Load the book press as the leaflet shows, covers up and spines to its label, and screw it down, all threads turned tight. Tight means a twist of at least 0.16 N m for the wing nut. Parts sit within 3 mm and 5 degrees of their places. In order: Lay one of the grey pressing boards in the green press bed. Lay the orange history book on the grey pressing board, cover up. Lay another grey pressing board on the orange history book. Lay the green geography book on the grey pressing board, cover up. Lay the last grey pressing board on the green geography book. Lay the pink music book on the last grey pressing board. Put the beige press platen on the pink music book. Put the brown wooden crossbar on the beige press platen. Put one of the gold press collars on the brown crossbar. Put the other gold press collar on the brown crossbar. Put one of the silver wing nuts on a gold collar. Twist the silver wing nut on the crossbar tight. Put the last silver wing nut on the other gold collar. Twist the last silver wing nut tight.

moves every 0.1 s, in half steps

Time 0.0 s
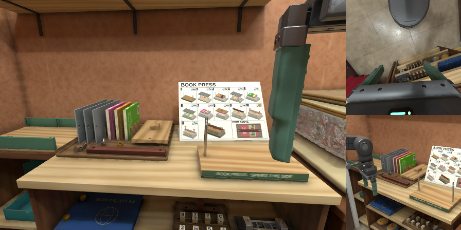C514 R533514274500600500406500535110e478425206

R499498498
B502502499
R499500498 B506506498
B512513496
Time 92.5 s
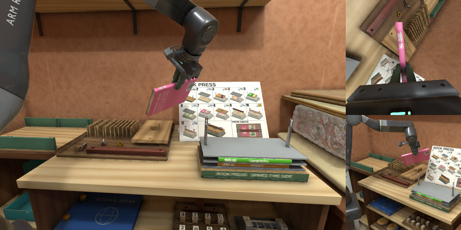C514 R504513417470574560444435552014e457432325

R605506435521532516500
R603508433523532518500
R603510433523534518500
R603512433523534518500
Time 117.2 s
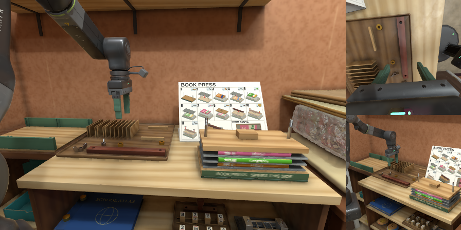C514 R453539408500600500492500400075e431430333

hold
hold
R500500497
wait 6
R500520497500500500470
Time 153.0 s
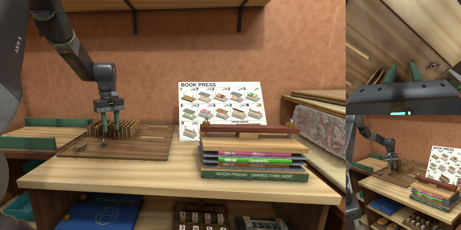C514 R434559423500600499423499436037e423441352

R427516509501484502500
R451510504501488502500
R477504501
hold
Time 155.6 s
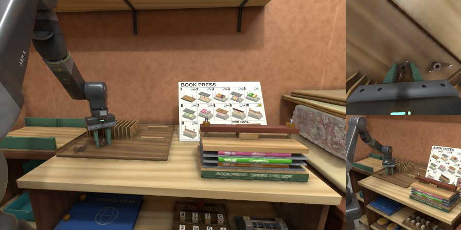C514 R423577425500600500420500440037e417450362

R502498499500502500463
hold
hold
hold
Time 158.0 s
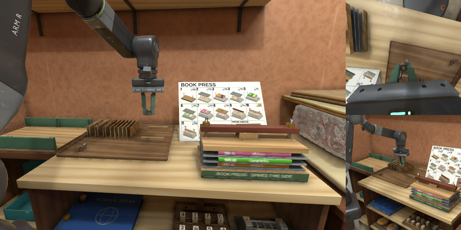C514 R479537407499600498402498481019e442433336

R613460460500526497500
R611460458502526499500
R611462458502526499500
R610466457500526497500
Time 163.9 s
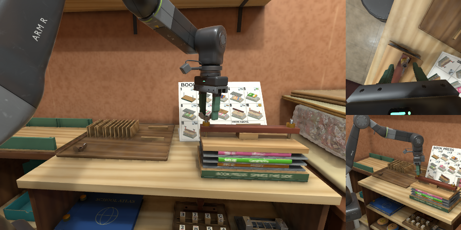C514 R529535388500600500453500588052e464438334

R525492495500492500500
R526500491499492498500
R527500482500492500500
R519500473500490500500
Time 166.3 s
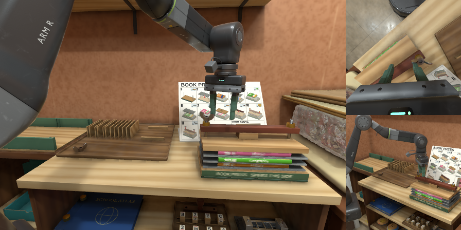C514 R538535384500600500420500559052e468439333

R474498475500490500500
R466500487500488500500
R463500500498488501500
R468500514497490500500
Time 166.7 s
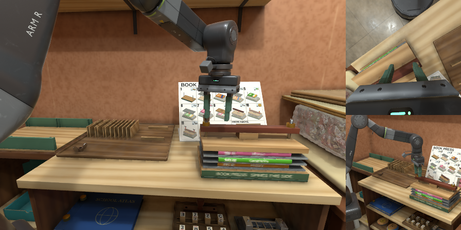C514 R532535380500600500415500552051e464436330

R471498525500490500500
R482498534500488500500
R495498538500488500500
R508500538501490502500
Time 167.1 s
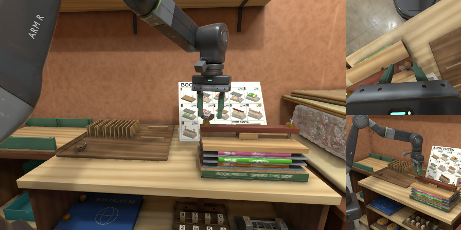C514 R529535387500600500411500545052e463437334

R520500530501490502500
R530500520500490500500
R533498508502490499500
R533498493502490499500
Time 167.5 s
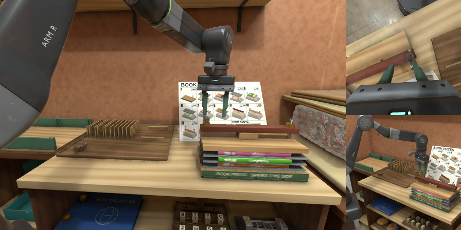C514 R534535392499600500407500537052e468441338

R530498483500490500500
R522498473500490500500
R511498467500490497500
R496498464500490497500
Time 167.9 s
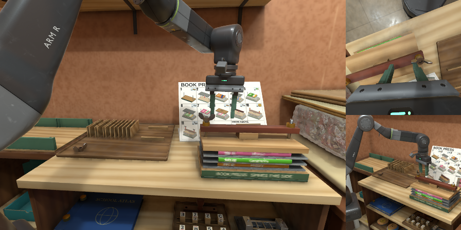C514 R539535387500600500405500530052e470441336

R483498467500490500500
R473500478498490501500
R467500489498490501500
R463498503500488500500
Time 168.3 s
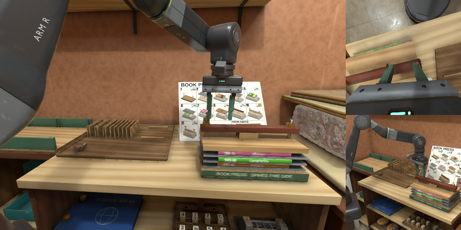C514 R535535383500600500403500523051e467438332

R463498513500488500500
R469498526500490500500
R482500534500490500500
R495500538500488500500
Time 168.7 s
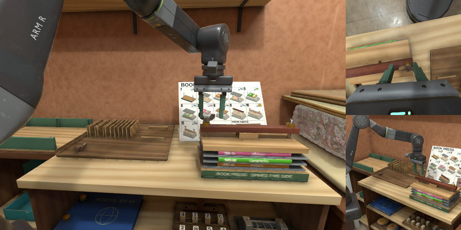C514 R529535387500600500401500515051e464438334

R507498539501490502500
R517498530501490502500
R528500521500490500500
R534500506500490500500
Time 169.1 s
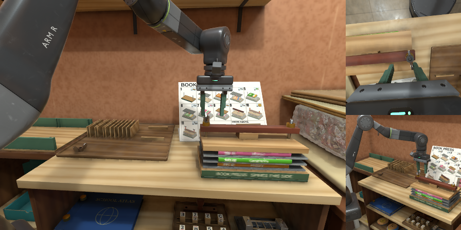C514 R533535394500600500400500507052e467442339

R533498496502490499500
R530498483502490499500
R522498473500490500500
R508498467500490500500
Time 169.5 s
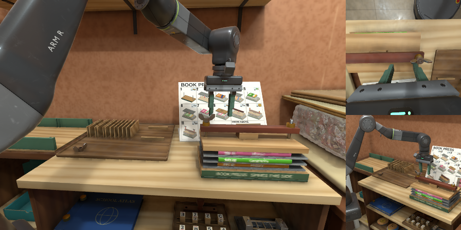C514 R539535392499600500400499499052e471443339

R496498464502490499500
R483498467499490498500
R472500476499490498500
R465500490500488500500
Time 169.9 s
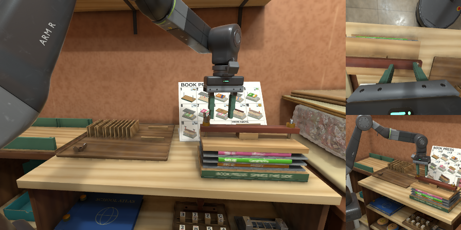C514 R537535385500600500400500492051e468440334

R462498501500488500500
R463498515498490501500
R469498526498490501500
R480500530501490502500
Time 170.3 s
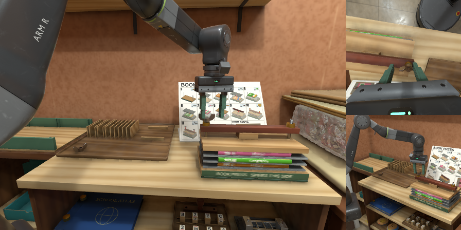C514 R531535387500600500401500485051e465438335

R490500529501492502500
R498500525500494500500
R500500516
R493500495500498500500
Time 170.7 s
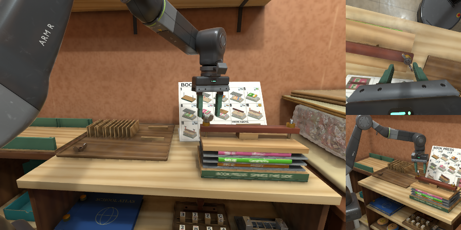C514 R529536393500600500402500479052e465440338

R486504480
R489502483
R496500493
hold
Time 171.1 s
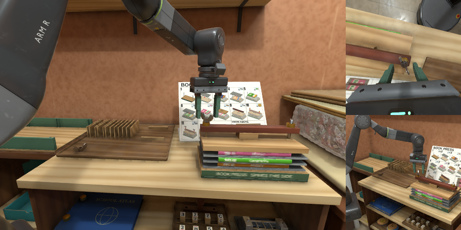C514 R527536391500600500402500478052e464439336

hold
R495506494
R491514489
hold
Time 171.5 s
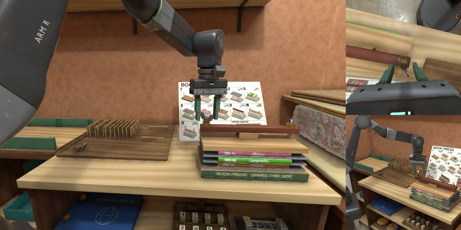C514 R527538390500600500402500478052e464438336

R497502497
hold
hold
R499498498502500499460
R499498498502500499460
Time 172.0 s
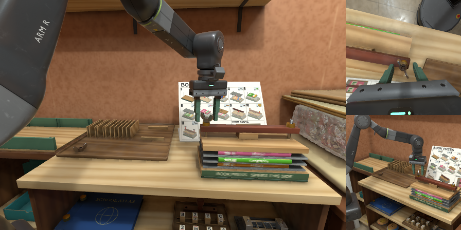C514 R527539390500600500402500478052e464438336

R499498498500500500460
hold
R499498498500500500463
hold
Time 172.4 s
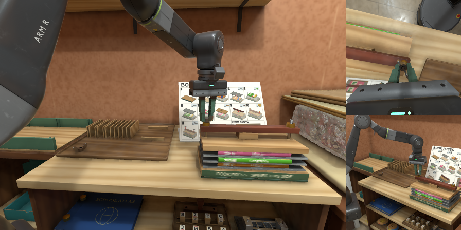C514 R527539390500600500402500478019e464438336

hold
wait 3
R499498498500530500500
R499498498500562500500
R499498498500582500500
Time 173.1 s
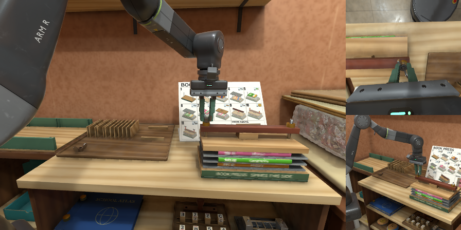C514 R527539390500600500400500509019e464438336

R497498497500596500500
R497498497500600500500
R496498498500594500500
R496498498500574500500
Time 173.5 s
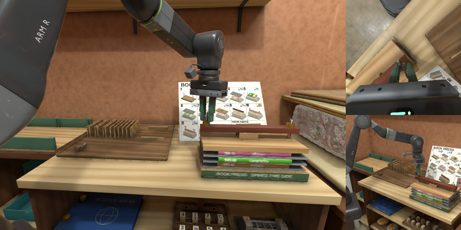C514 R527539389500600500430500571019e464438336

R496498498500556500500
R496498498500544500500
R496498498500538500500
R496498498500532500500
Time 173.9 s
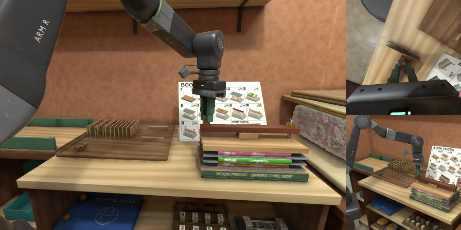C514 R527539389500600500455500589019e464438335

R497498500500530500500
R497498500501526502500
R497498500501520502500
R497498500500514500500
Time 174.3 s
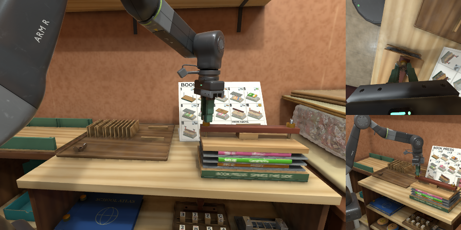C514 R527539389500600500468500595020e464438335

hold
hold
R497498500500506500522
hold
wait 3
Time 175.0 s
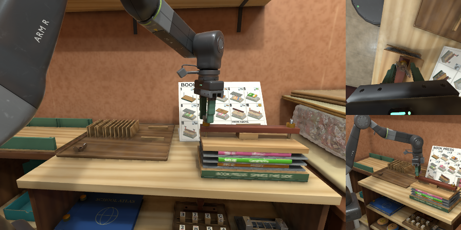C514 R527539389500600500470500595039e464438336

hold
hold
hold
hold
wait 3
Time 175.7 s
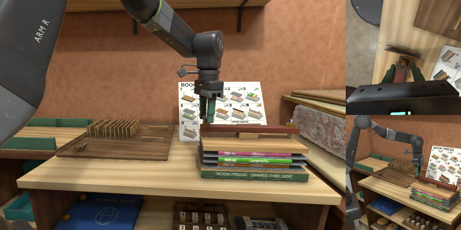C514 R527539389500600500471500596042e464438336

R500472497
R496444498
R477432504502496499500
R452440509502490499500
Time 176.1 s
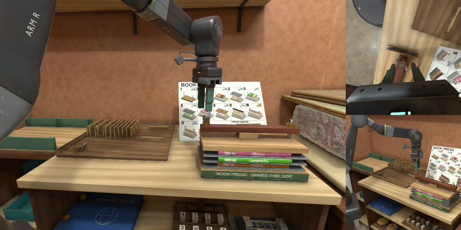C514 R525529390500600500470500595042e460436332

R419468513499482498500
R393498519499474498500
R382518524502472499500
R382528521502472499500
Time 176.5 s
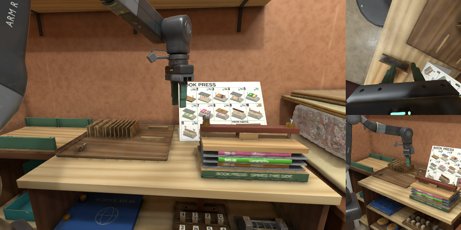C514 R501528395502600501452500588042e449431329

R383532520502474499500
R386536520502474499500
R386536520503474497500
R385538519503472497500
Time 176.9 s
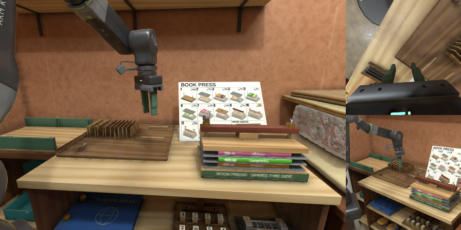C514 R476536400504600502435501576042e439429328

R385538519503472500500
R386538517503474500500
R386538517504474499500
R386538517504472499500
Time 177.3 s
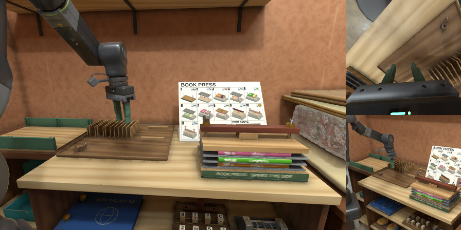C514 R450545405505600505421501561042e430429330

R386540517503472500500
R386540517503474500500
R385540516504474499500
R385538516504474499500
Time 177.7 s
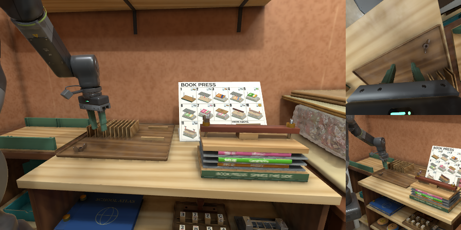C514 R425554409505600508410501544042e421432336

R392536515506474500500
R404532513506476500500
R427526509503482500500
R450516509503488500500
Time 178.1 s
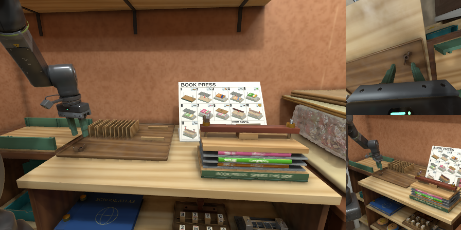C514 R407560412504599511405501530042e411436340

R476508502
hold
hold
hold
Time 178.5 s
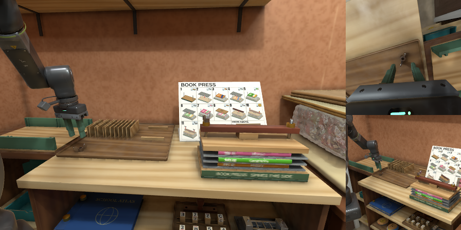C514 R404561412504599512404500528042e409436341

R500498500
hold
R502498499500500500494
hold
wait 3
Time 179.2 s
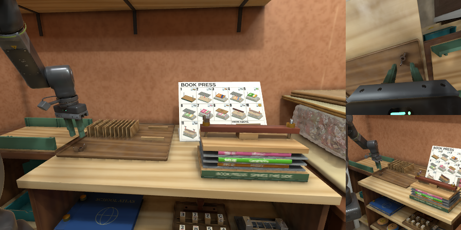C514 R404561412504599512404500528036e409436341

hold
hold
hold
hold
hold
hold
hold
R502500499
hold
hold
R502498499
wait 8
R504522499501502502500
R506544500501506502500
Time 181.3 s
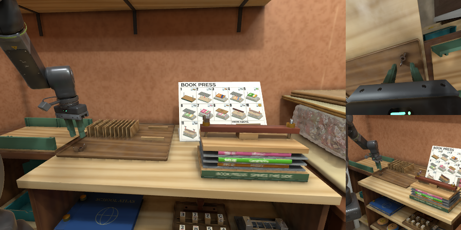C514 R405563412504599513404500528036e409437342

R506556500
R503554500
R502542499500502500500
R500528497
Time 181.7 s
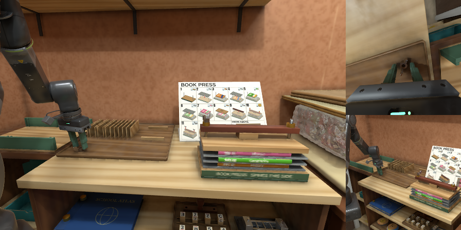C514 R405574413504599512405500531036e406442350

R500514497
hold
hold
R502498499501500502464
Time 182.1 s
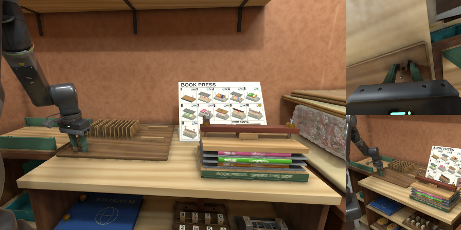C514 R405576413504599512405500531036e406443351

hold
hold
R500498497
hold
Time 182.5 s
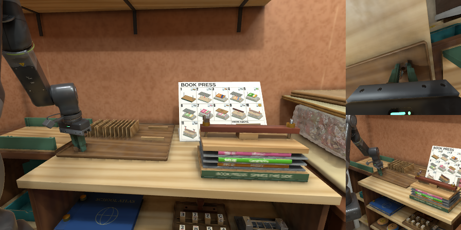C514 R405576413503599513405499531019e406443351

hold
hold
hold
R502472499
R504444499
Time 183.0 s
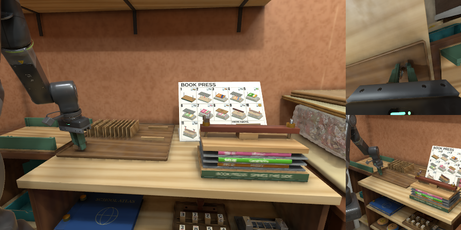C514 R405572413503599513405499531019e407442350

R517420496499502498500
R536412496499506498500
R570418496497510500500
R597434494494514500500
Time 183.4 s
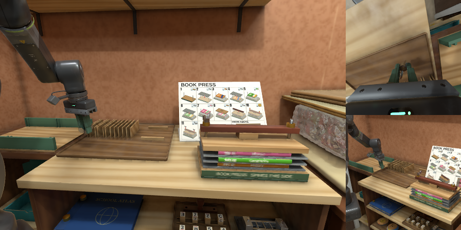C514 R416555412504599511407500536019e414434339

R611448492494516500500
R617456490494518500500
R620462490496518498500
R622468489496518498500
